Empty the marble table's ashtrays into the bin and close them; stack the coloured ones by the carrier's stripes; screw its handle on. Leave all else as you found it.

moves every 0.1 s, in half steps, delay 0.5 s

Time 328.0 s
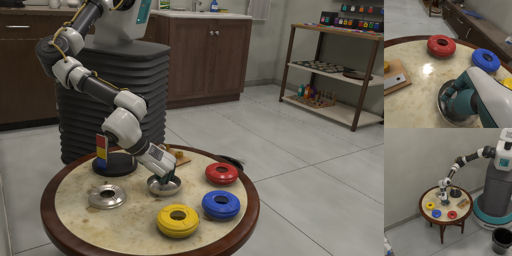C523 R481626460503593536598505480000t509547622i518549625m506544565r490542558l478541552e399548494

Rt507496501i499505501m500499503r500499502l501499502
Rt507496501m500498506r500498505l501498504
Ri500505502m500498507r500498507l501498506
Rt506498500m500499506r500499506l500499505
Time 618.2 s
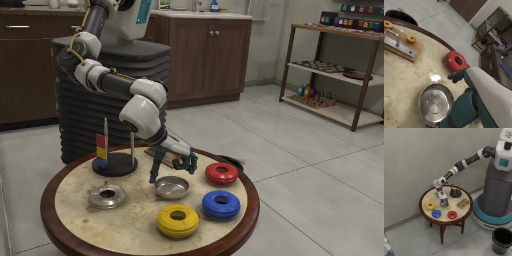C523 R487616450501600501584498554096t515488623i523606624m506606625r490540566l479539559e416551492

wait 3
R500510500
R500522500
R500528502
R500524500
R500522502
R498516502
R498508504
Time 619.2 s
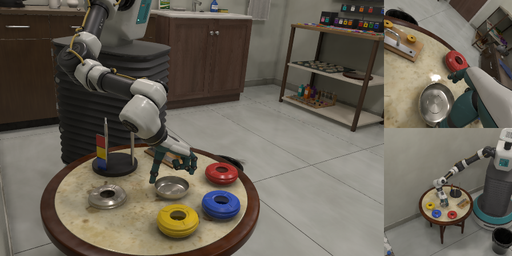C523 R487617450501600501584499554096t515488623i523606624m506606625r490540566l479539559e417552493

hold
hold
hold
hold
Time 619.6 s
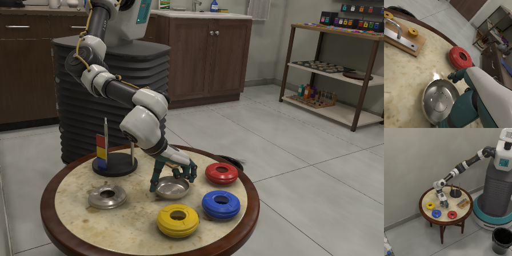C523 R488623449501600501584498554096t515488623i523606624m506606625r490540566l479539559e421555494

hold
Rt500502501i500499501m500498501
Rt500510501i500488501m500487500
Rt500509501i500488501
Rt500508501i500496500m500495500
Rt501512504i500499501m500500501r500500499l500500499
Rt501522506i500495502m500497501r500500497l500500497
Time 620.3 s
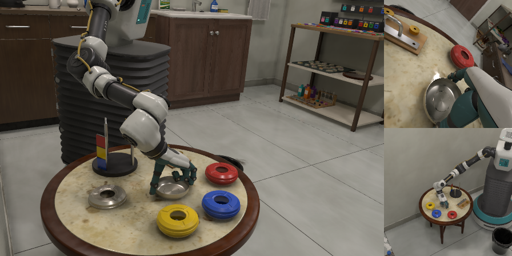C523 R487625450501600501584499554096t515488623i523606624m506606625r490540566l479539559e422555495

Rt501526506i499489503m500491501l501500497
Rt500523504i499487503m500489500r500500497
Ri499485503m500487501r500500497l501501498
R490488502m500488500l501501498
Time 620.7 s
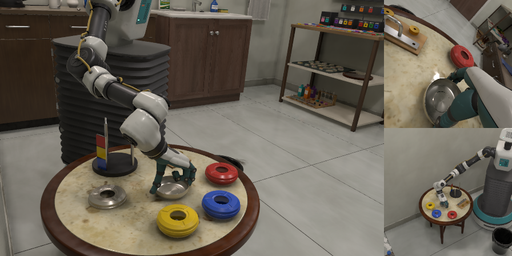C523 R487624450501600501584499554095t515489621i524599625m506598625r490540566l479539559e421555495

R476476502r500500497l500500498
R454474504t500522503i499487502r500500497l500500498
R432486510
R440502510r500501497l500501498
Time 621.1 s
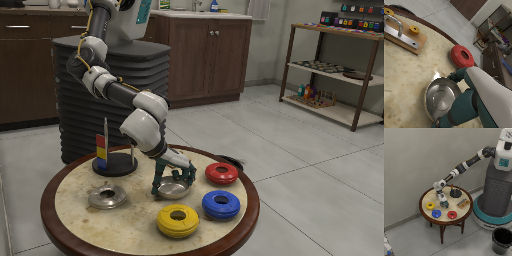C523 R487624450501600501584499554092t515494625i524602625m506601625r490540563l479539557e421555495

R468514506
R492514502
Rt501523503r500501499l500501499
hold
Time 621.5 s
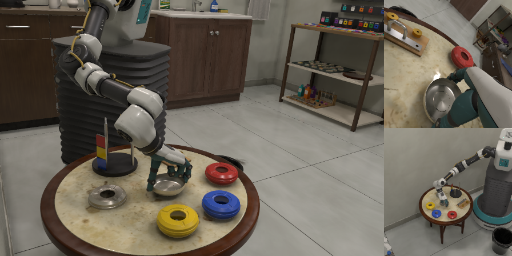C523 R484622450501600501584499554092t515493625i524600625m506600626r490540560l479540554e414552493

hold
Rr499501499
hold
Rt501516503i499491502m500493501
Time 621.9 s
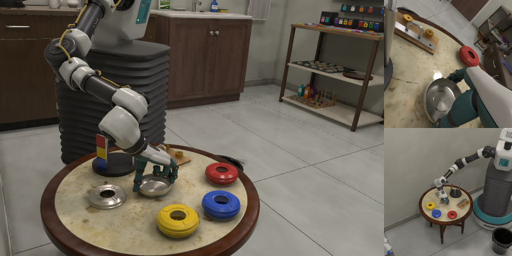C523 R475624451501600501585499553092t515493625i524600625m506599625r490541557l479541552e407549492

Rt500504501i500498500m500498500r501500500
Rt500499500i500501500m500501500
Rt500497499i500503500m500503500
Rt500497499i500504499m500505500
hold
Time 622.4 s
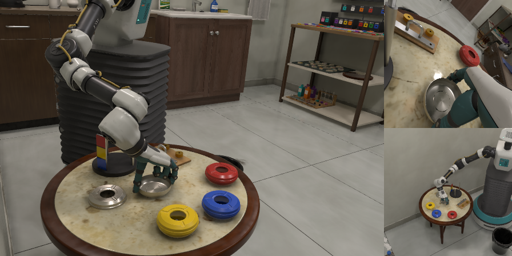C523 R475624451501600501584499554092t515493625i524600625m506599625r490542556l478541551e407550492

Rm500503500r500499501l500500501
Ri500503499r500499502l500499501
Ri500505498
hold
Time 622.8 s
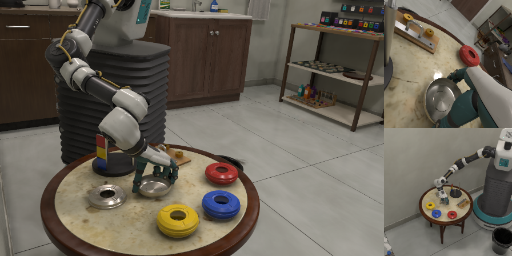C523 R475624451501600501584499554096t515491624i524603625m506601626r491542556l478542551e407550492

Ri500503499
hold
hold
hold
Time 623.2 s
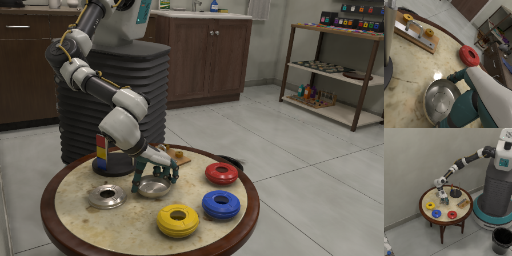C523 R475624451501600501584499554096t515488623i524602626m506605626r491541557l478541552e407550492

hold
hold
hold
hold
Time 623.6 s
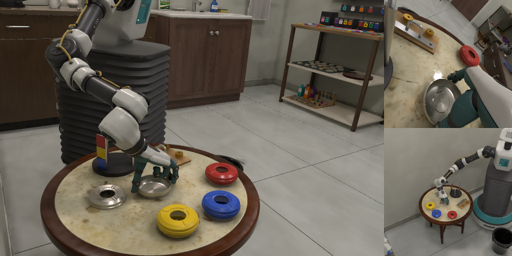C523 R475624451501600501584499554096t515488623i524605624m506606626r491541558l478541552e407550492

hold
R498494502
R498488502
R496474502
R488464498r499500503l500500502
R458468486500496500500m500501500r499500504l501498503
R428480474500492498500t501499500l501499505
R410486466500490498500l500500503
R410488466502488498500r500500502l500500503
R414488468502488500500r500500502
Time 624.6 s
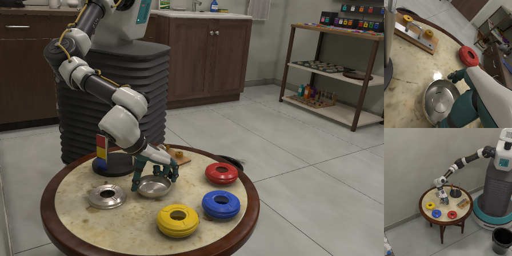C523 R475622451501600501584499554096t515489623i524606624m506606626r491541558l478541552e406548492

R422488474500490500500r500500502l501499502
R440488480500494500500r500500502
R458492488500496500500l500500501
R480496498r500500502
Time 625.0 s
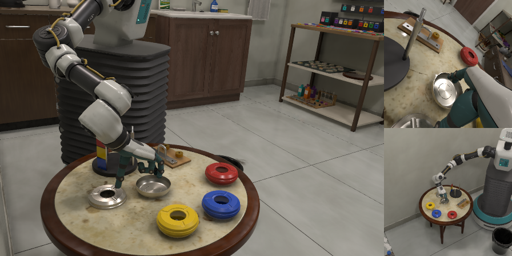C523 R462618446502600501582498557096t515488623i524606624m506606626r490541562l479539557e400539488

hold
R498494504
R498494504
hold
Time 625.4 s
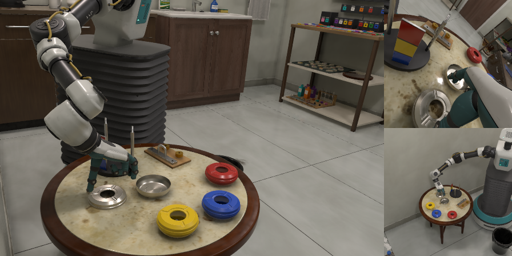C523 R447617439503600501578497563096t515488623i524606624m506606626r490541565l479539559e400535486

hold
hold
R498494506
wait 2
R500496504
R502508498
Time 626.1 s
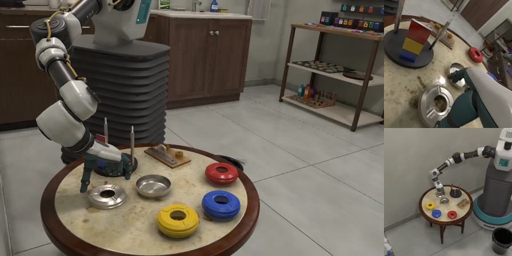C523 R444617438502600502577497564096t515488623i524606624m506606626r490541566l478539559e400535486

R506522494
R508530498
R504528502
R498522502
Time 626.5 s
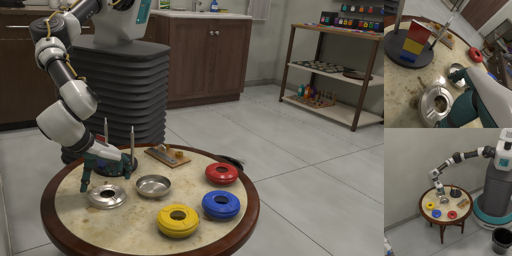C523 R444617439502600502577497564096t515488623i524606624m506606626r490541566l478539559e400534486

R498518504
R500510506
hold
hold
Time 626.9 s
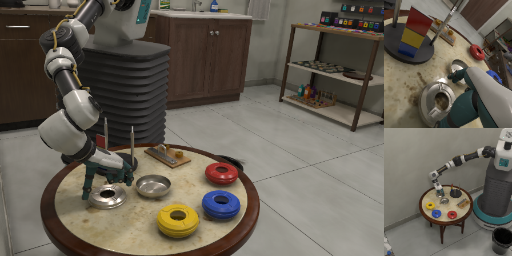C523 R445621437503600502577497564096t515488623i524606624m506606626r490541566l478539559e406540487

hold
hold
hold
R498492506
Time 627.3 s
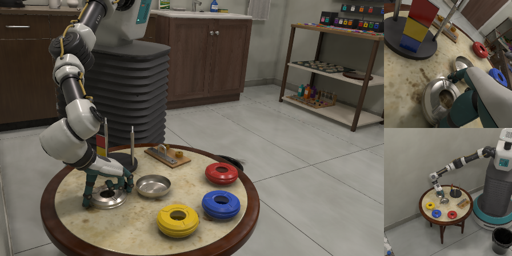C523 R446626437503600502577497564096t515488623i524606624m506606626r490541566l478539559e412544488

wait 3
Rt500505501i500495501m500494499
Rt500512501i500488501m500488499
Ri500487501m500489500
Rt500503501i500499500m500500501
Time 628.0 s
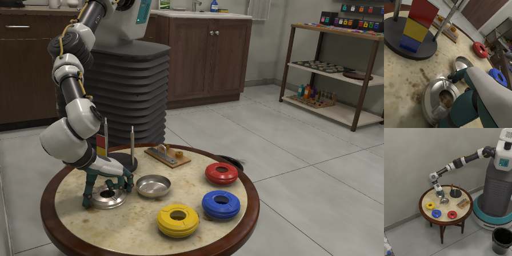C523 R445626437502600502577497564096t515488623i524606624m506606626r490541566l478539559e412544488

Rt500512503i500497502m500498501r500500498l501500499
Rt500521504i499492503m500493501r500500497l501500497
Rt501526503i499488503m500488500
Rt501523502i499487502r500500497
R500494506r500500497l501500497
